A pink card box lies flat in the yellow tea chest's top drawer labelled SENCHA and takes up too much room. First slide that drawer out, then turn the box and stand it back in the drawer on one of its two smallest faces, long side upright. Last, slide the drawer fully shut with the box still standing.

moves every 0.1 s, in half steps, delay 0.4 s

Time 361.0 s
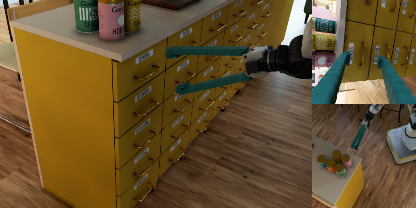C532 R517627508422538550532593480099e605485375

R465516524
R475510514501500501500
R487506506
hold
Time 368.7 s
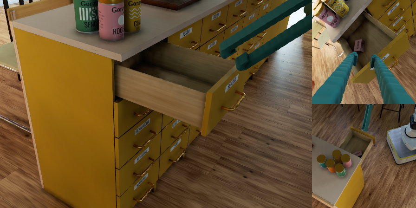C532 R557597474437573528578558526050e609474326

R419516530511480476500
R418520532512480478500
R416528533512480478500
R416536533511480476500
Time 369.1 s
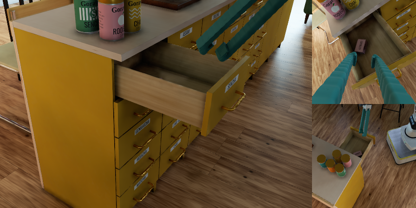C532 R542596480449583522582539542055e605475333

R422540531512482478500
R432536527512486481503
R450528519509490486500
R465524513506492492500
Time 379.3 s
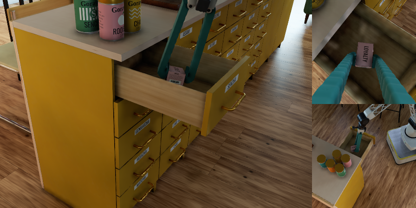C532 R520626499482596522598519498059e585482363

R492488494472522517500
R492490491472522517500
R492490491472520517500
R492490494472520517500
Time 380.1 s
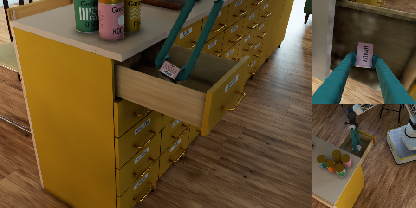C532 R516621496462592494584531457059e587489382

R495494494470516517500
R495496494470516517500
R496496496468516516500
R496496496468516516500
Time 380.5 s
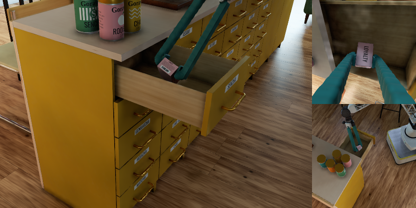C532 R514619495450584481573529439059e590494393

R497498497467514517500
R499498499468514518500
R499498499468512516500
R499498499470512514500
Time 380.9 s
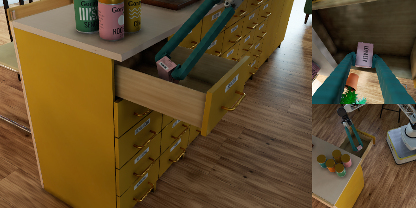C532 R513618494438573470562522425059e594499403

R499500499472510514500
R501498501477508513500
R501498501484506509500
R500500500490502504500
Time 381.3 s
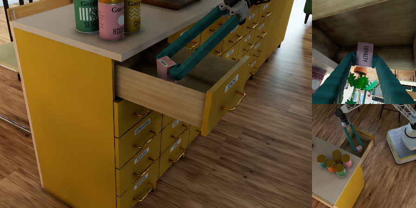C532 R512617493427557462552510415059e599506414

R500500500496502501500
hold
hold
R500510500
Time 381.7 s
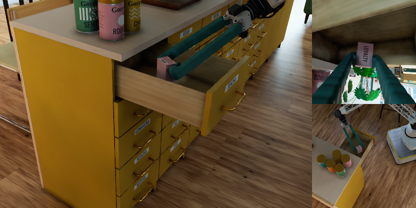C532 R512617493421545459546501411059e602512422

R500522500
R500536500
R500542500
R499540499
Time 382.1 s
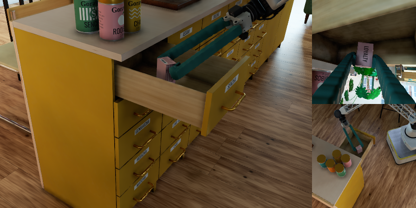C532 R512618493420544459546500411059e602512423

R499530499
R500522500
R500516500
R500510500
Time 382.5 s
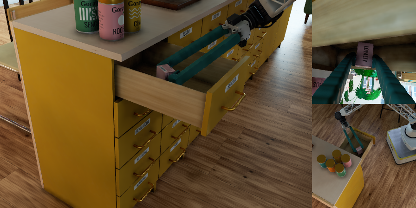C532 R512625493420544459546500411059e602514425

hold
R501504499500500500500
hold
R501506499500500500527
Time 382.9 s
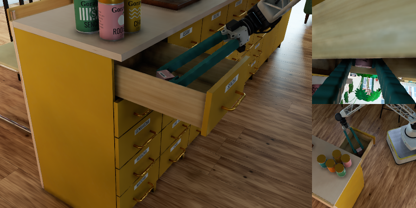C532 R512629493420544459546500411059e602516427

hold
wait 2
R499500499
hold
hold
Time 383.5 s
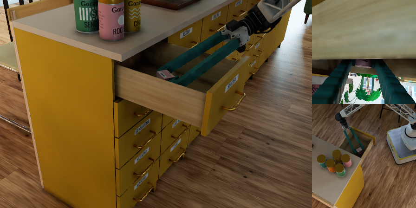C532 R512630493420544459546500411061e602516427

hold
R501498501
R507490505
R514480506
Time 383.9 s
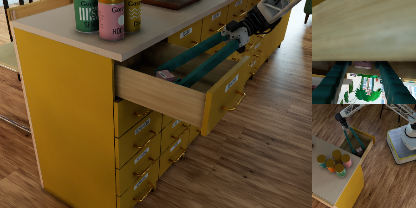C532 R512630493420544459546500411086e602516428

R525464512
R533450516501500499500
R540438515505504493500
R543432509508510485500
R547434498511514479500
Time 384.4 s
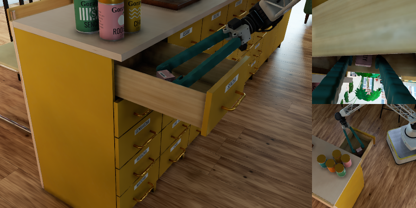C532 R514627494420544459546500411086e602516427

R547446489512518475490
R550454484513522472500
R555458480511524471481
R560464477511526471500
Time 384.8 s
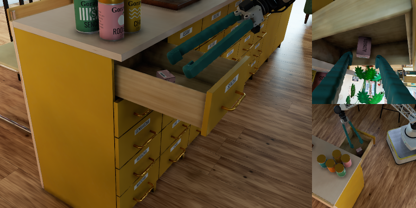C532 R523614497422551464542500409086e606510419

R563472475510526472471
R566478472508528473500
R568484470508528473475
R569488469508530473500
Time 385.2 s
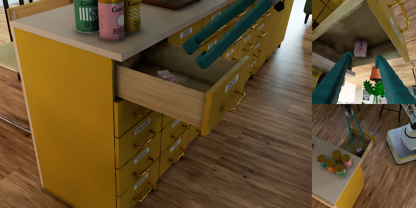C532 R534605493428567481526501403084e608494395

R569496469507530475484
R568502468505530476500
R567510466505532476486
R565518465505532476500
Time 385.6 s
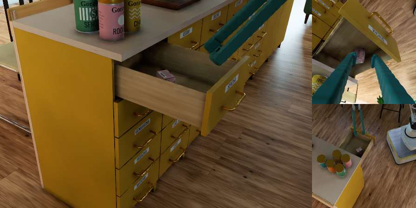C532 R548601487439579500506504400050e609482367

R564526466507532478485
R562538467505534479500
R559550467504534480486
R551568470505534482500
